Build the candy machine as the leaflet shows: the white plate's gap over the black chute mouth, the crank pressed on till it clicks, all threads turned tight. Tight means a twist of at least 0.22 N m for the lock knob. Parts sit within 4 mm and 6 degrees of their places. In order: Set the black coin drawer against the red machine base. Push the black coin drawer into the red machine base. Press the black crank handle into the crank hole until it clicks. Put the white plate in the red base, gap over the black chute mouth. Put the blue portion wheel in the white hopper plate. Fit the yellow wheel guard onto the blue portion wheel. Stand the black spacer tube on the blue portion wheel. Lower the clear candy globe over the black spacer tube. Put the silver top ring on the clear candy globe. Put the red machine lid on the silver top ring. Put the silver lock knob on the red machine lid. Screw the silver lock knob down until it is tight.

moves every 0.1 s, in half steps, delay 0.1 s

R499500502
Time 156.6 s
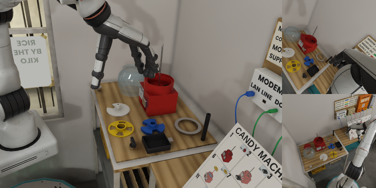C530 R487579409500600500579500562136t521485675i530648677m506649678r482650673l460647646e385543444

B499499495
B495496482
R498498499 B491491465
B487488451
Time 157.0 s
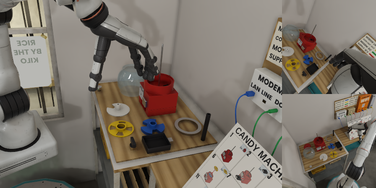C530 R485579400500600500582500557136t521485675i530648677m506649678r482650673l460647646e385543441

B484485440
B483484435
B483484434
B484486439
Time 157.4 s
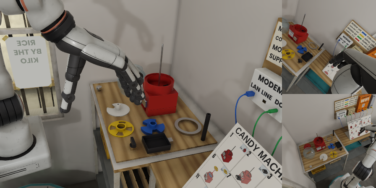C530 R473579368500600500591500541136t521485675i530648677m506649678r482650673l460647646e382543427

B487489450
B491492464
B495496481
hold
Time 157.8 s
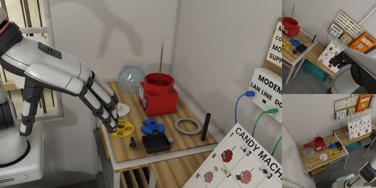C530 R462579351500600501595499530136t521484675i530648677m506649678r482650673l460647646e380543420

hold
hold
hold
hold
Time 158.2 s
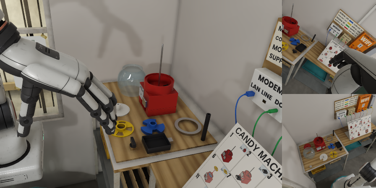C530 R463579351500600500595500530136t521484675i530648677m506649678r482650673l460647646e379543420

R500504502
R500514502e500516500
R500530502e500534500
R498542500e500542500
R498552500e498542502
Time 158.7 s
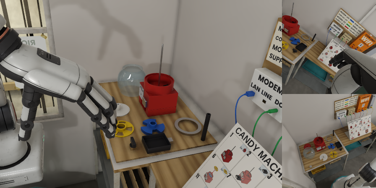C530 R463584351500600500595500530136t521484675i530648677m506649678r482650673l460647646e379549421

R500550502e498542502
R500542502e500542500
R500538502e500542500
R500542500e500542500
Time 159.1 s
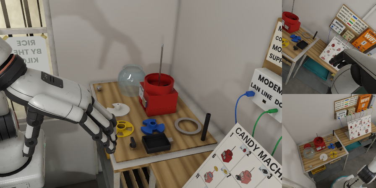C530 R463594352500600500595500530136t521484675i530648677m506649678r482650673l460647646e379558421

R500540500e500542500
R500540500e500542500
R498538502e500542500
R498528502e502542498
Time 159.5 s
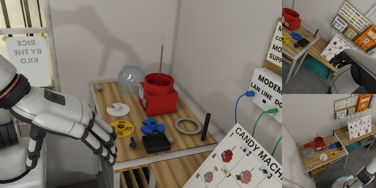C530 R463603351500600500595500530136t521484675i530648677m506649678r482650673l460647646e379567421

Re502526496
hold
hold
R500502502
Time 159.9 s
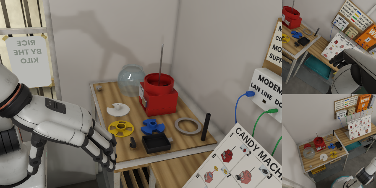C530 R462605351500600500595500530136t521484675i530648677m506649678r482650673l460647646e380570420

hold
hold
Ri499500500m500495500r500499500
Ri496500500m500466495r500478502l501493503
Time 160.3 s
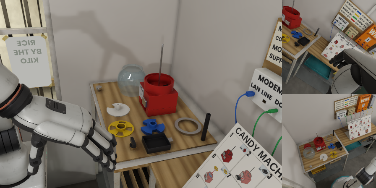C530 R463606351500600500595500530136t521484675i530649677m506648678r482650673l460647646e379570420

Ri494500500m501428470r500439488l503462509
Ri493500499m502427443r503413448l509419487
Rm503454440r504435425l509418448
Rm502483464r503472442l506452435
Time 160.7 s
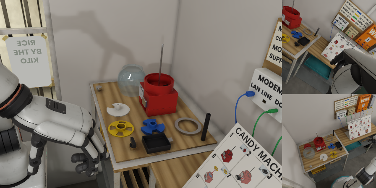C530 R462606351500600500595500530100t521484675i522644678m508566624r485559624l468565633e379570420

Rm501496487l502490458
Rm500498492l500502482
R500500502t500501500i499500500r500501494l500502493
R503504518498500502500t500507501i500494500
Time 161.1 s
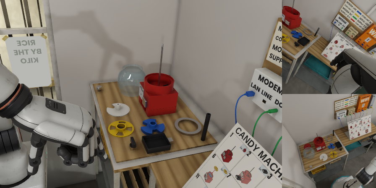C530 R463606351500600500595500530096t522485675i521643678m508562607r486556598l469555586e379570420

R508508540498500504500t500512501i500490500
R514512567496500506500t500516501i500489500
R517518591493500510500t500513500i500490499
R518520605491500513500t500513500i500489500
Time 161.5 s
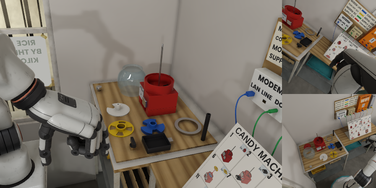C530 R465609365494600497595506530073t522502677i521630678m508562606r486557594l469556585e374570428

R520522609493500512500t500513500i500489500
R520522607495500510500t500513500i500487500
R520522609495500510500t500511500i500488500
R520522611493500510500t500510500i500488500
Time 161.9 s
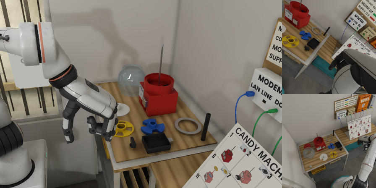C530 R469614388484598491594518529050t522517677i521614678m508562606r486557594l469556585e365571434

R522522611495500510500t500510500i500488500
R522522607495500510500t500509500i500488500
R522524607495500510500t500509500i500489500
R520524609495500510500t500510500i500495500
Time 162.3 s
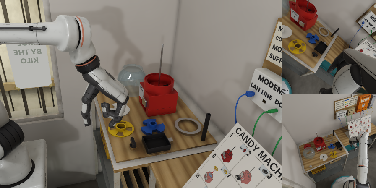C530 R473619412475596485592528527031t522528677i522600678m508561605r486557594l469556585e362571432

R520524609495500510500t499500500
R520526609494500508500t500508499i501489498m500500498r500500498l501500498
R518528607496498506500t500502500i500497500m500501500r500500499l501500500
R514530607496498502500t500504500i499499500r500500501
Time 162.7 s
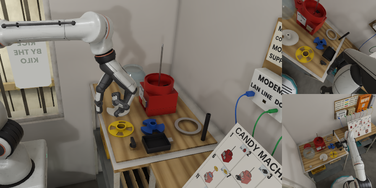C530 R477625436468592479590536526020t521536676i523592677m509561604r486557593l470556584e367570428

R512532606496498498500t500503500i499499500r500500501
R509536604496498492500t501513497i501487497m500500497r500501497l500500497
R507538604495498488500t500499500i499500500m500500501r500500499l500499500
R505540602495496482500t499498501i499505501r500500501l500500501
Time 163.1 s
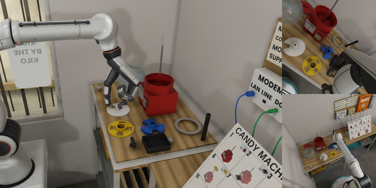C530 R479633459472592473591534525010t522543675i523587676m509562603r486557592l470556583e371570427

R503544602497496478500t499494502
R499548600497496474500r500500501
R497550598496494470500i500501500
R495550594496494468500
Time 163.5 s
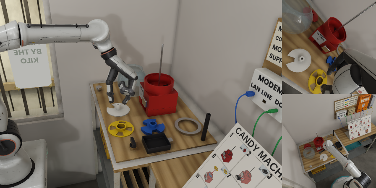C530 R480643481491594467595519527020t521537677i522595678m509562606r486557594l470556585e373570427

R493550589496494468500m499500500
R494540570499494474500i500501500
R497528548499496482500
R501516522499498490500i500501500
